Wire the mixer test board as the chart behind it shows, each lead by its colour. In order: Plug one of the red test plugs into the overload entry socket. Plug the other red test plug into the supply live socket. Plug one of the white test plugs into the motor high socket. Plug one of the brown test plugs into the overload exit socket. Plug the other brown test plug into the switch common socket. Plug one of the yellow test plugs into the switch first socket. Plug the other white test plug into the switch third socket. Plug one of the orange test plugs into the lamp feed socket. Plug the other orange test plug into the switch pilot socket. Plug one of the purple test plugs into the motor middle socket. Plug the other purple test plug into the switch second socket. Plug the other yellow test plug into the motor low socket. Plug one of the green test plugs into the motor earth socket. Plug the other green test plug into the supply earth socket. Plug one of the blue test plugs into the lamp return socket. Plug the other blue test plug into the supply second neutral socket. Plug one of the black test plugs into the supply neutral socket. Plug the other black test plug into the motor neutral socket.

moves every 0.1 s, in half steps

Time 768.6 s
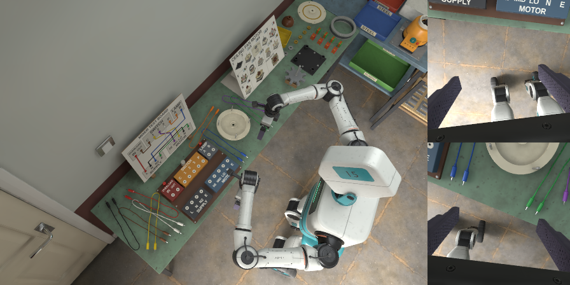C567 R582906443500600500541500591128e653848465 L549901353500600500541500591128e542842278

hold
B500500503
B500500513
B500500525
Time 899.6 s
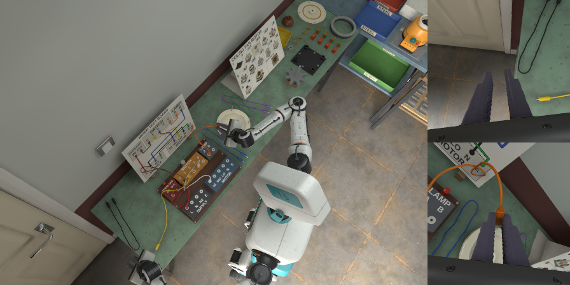C567 R520907442454567558526448581012e611861449 L424910279454586520541501591021e502849206

R441502391480524558500
R441506391478522556500
R444514396479518553500
R458546419479514548500e449578456
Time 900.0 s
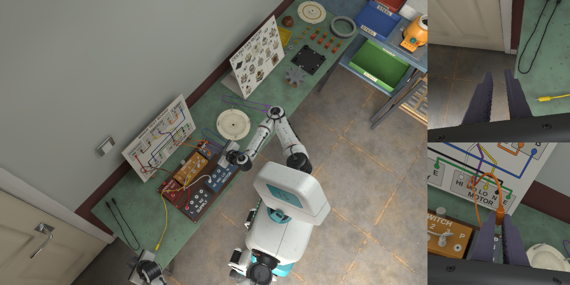C567 R507908418438553558556478580012e590878442 L424910279454586520541501591021e502849206

R471578449481510541500e491568463
R487586474487506528500e517552476
R497578493493502516500e521530488
R500554500
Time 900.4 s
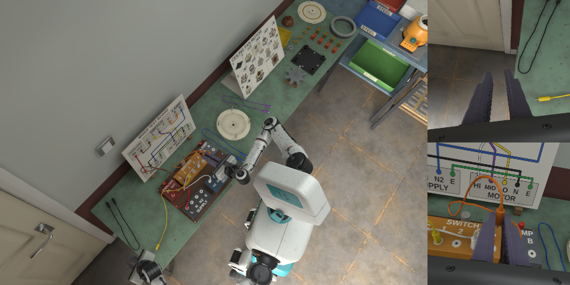C567 R503925411431544557563500577012e590890436 L424910279454586520541500591021e502849206

R501530502
R500512500
hold
hold
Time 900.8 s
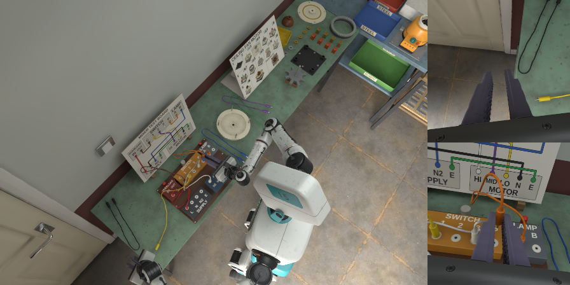C567 R504929411430544557563500578012e591891436 L424910279454586520541500591021e502849206

hold
hold
hold
hold
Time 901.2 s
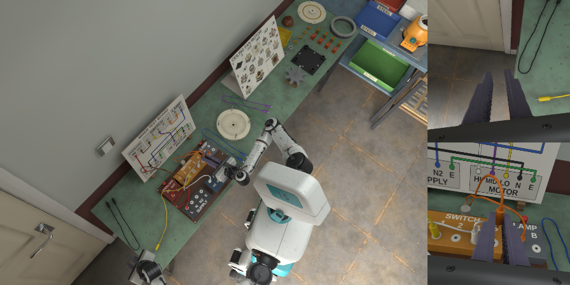C567 R504929411430544557563500578012e591891436 L424910279454586520541500591021e502849206

hold
R500512500
R500526500501500502500
R500538497
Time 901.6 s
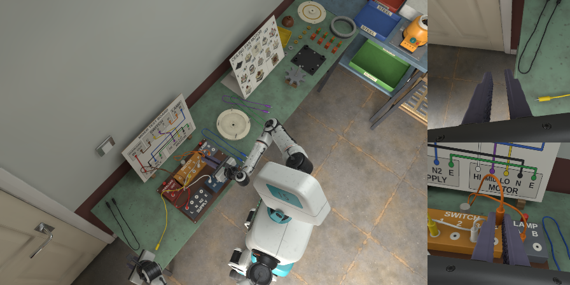C567 R504932411430543557563500577012e591892435 L424910279454586520541500591021e502849206

R500544497501500502500
R502538499
R502526499
R502518499
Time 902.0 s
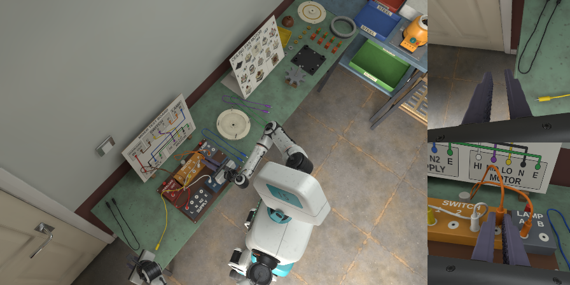C567 R504940411430543557563500577012e592895433 L424910279454586520541500591021e502849206

R500514500
R500514500
R499512498
hold
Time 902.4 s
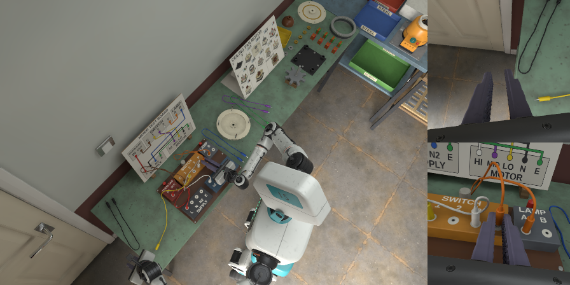C567 R504942410430542557563500577012e592896432 L424910279454586520541500591021e502849206

hold
R501508502
R501510502499500498510
R501508502499500498505e496496501
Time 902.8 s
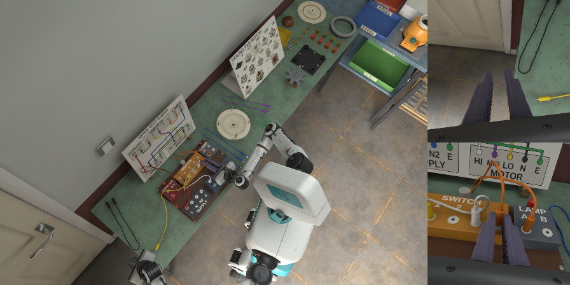C567 R504943410430542557563500577012e592896432 L424910279454586520541500591021e502849206

hold
hold
hold
R498500501
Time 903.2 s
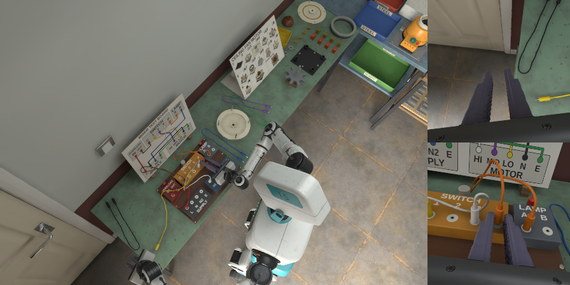C567 R504944411430543557563500577017e592896432 L424910279454586520541500591021e502849206

R498498501
R500490500
R499482498
R500486500
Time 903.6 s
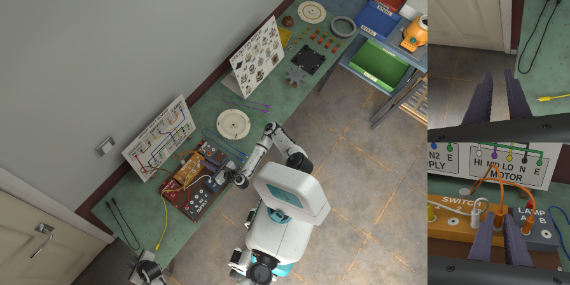C567 R504941411430543557563500577017e592895433 L424910279454586520541500591021e502849206

hold
hold
R500500500500500500484
hold
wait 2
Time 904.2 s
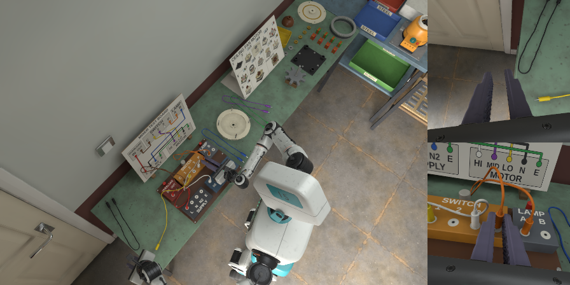C567 R504941411430543557563500577012e592895433 L424910279454586520541500591021e502849206

R500500500
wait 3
R503506500499500498500
R504514499499500496500
R507524499497500493500
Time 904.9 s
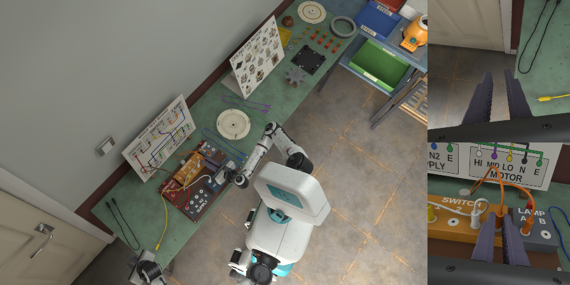C567 R504941411430543557563500577012e592895433 L424910279454586520541500591021e502849206

R512532498497500490500
R512532498497500490500
R512528498
R506512501497500497500
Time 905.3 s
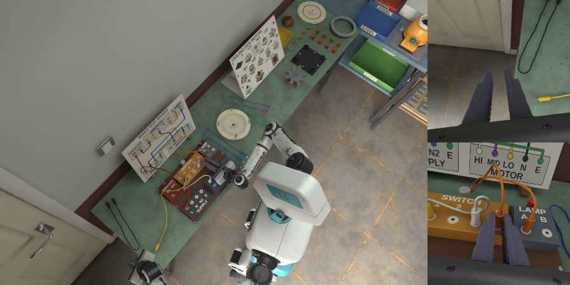C567 R504943411430543557563500578012e592895433 L424911279454586520541500591021e502849206

R501498502500500500500
R500496500501502502500
hold
hold
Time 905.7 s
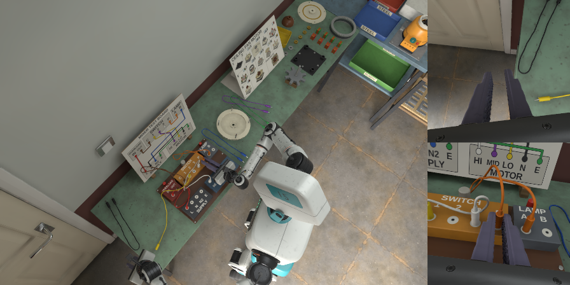C567 R504943411430543557564500577012e592896432 L424910279454586520541500591021e502849206

hold
hold
R500492500
hold
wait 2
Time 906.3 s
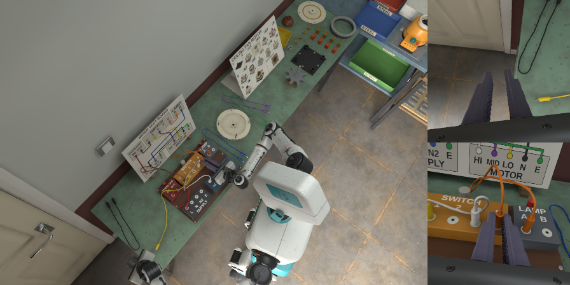C567 R504943411430544557563500577012e592896432 L424910279454586520541500591021e502849206

R502498499500500500500
hold
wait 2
R502498499501500502510
R502498499501500502509
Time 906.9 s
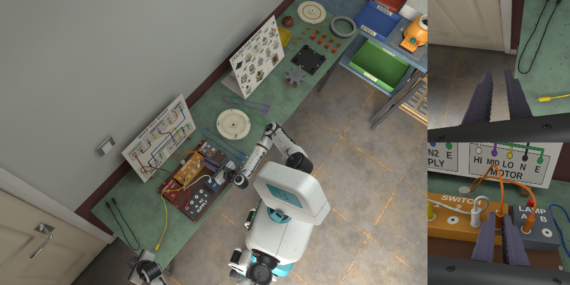C567 R504943411431544557563500577012e592896432 L424910279454586520541500591021e502849206

hold
hold
hold
R502504499
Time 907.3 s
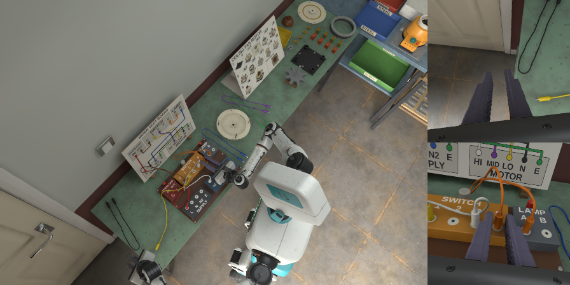C567 R504942411430543557564500577021e592896432 L424910279454586520541500591021e502849206

R503500497
R512492493
R521482485496500495500
R531474478486500483500
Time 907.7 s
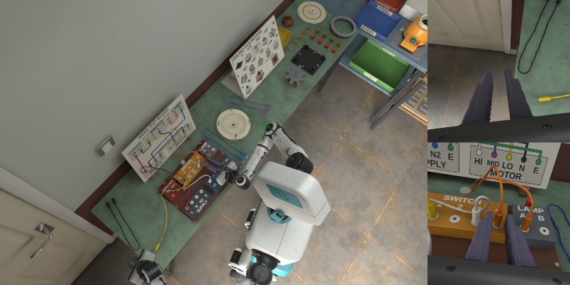C567 R506940409431545557563500577021e593896433 L424910279454586520541500591021e502849206

R537462476478500469500
R533446481473500460500
R531434488472500456500
R538426515478496454500
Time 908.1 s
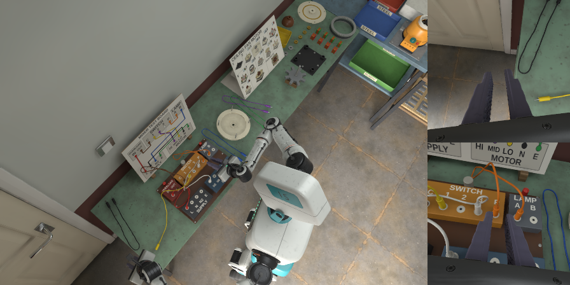C567 R514929405447572545563498578021e590889437 L424910279454586520541500591021e502849206

R548426546485490453500
R561448572492486458500
R570474587495484463516
R575490596499482467500
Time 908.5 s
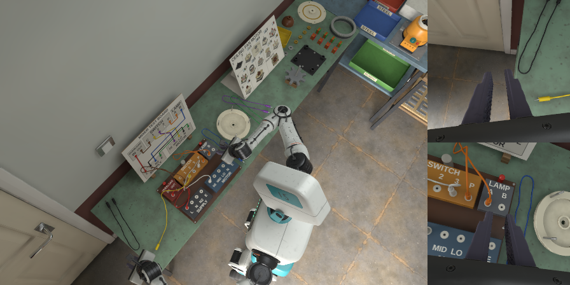C567 R526918418469588535552485584021e601873446 L424910279454586520541500591021e502849206

R575496599502480470500
R578500599503478469500
R576500598503478469500
R576498598502476468500
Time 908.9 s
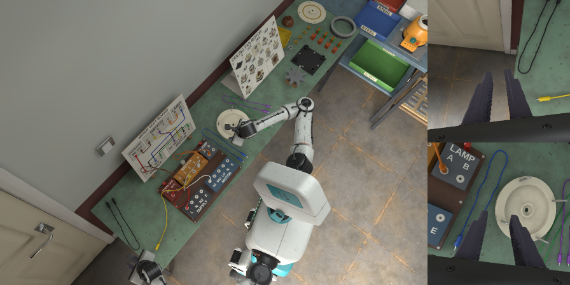C567 R543917440484593532533474591037e623857447 L424910279454586520541500591021e502849206

R578498599504476466500
R578500599502476465500
R576502598498476463500
R576500598494476461500
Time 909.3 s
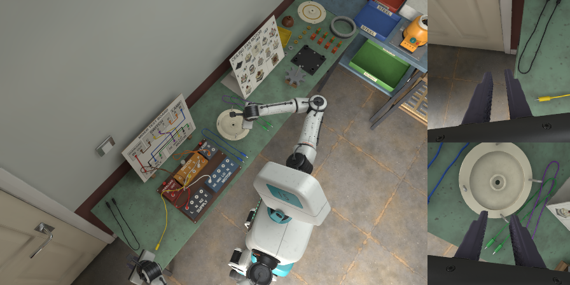C567 R561917461504595530508469595037e633849445 L424910279454586520541500591021e502849206

R576500598492476458500
R577512595490478456500
R573530590488480456500
R560560575485482456500
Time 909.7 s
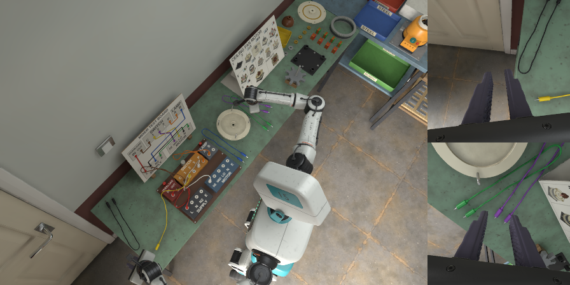C567 R577920482529593524484480597037e630852446 L424910279454586520541500591021e502849206

R544586557483484457500
R527592537487488464500e429560508
R514586520490492472500
R503560510495494484500
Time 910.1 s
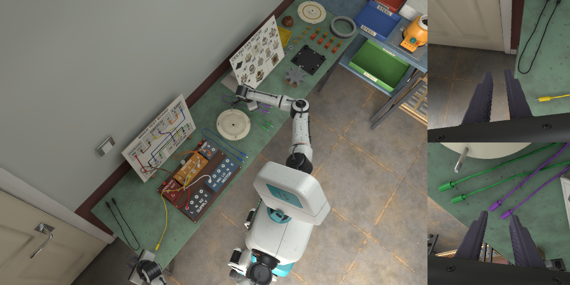C567 R585939491551584516473498596037e616865447 L424910279454586520541500591021e502849206

R500536503
R500516500
hold
R497502500
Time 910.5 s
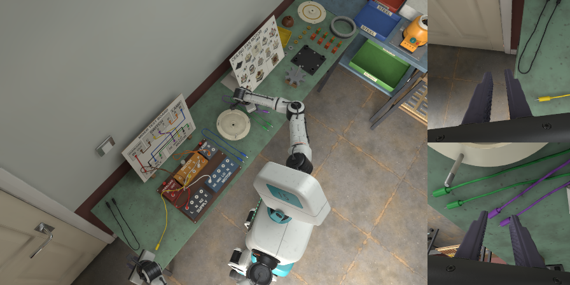C567 R585943492553583516471500596037e613867447 L424910279454586520541500591021e502849206

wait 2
R500500500
R500502500
hold
R500502500
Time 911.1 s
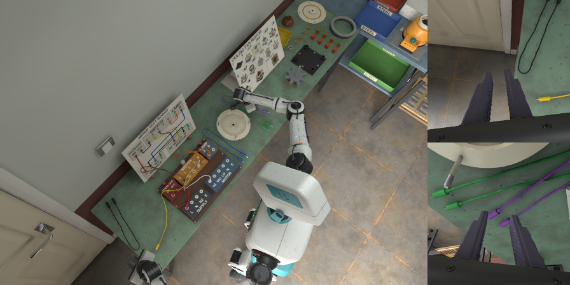C567 R585944492553583517471499596037e613867447 L424910279454586520541500591021e502849206

hold
hold
R514504502
R531510506500502500500
R546524509500504500500
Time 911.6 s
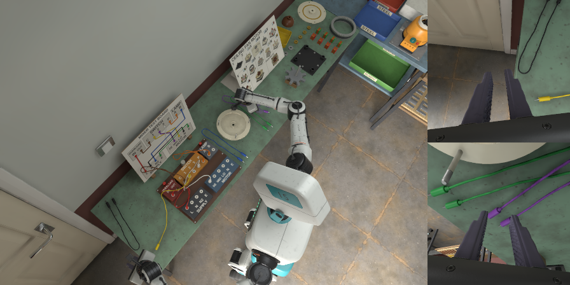C567 R588945492553583516472499596037e615867447 L424910279454586520541500591021e502849206

R550538508499506498500
R538542505
R518536503
R506524501
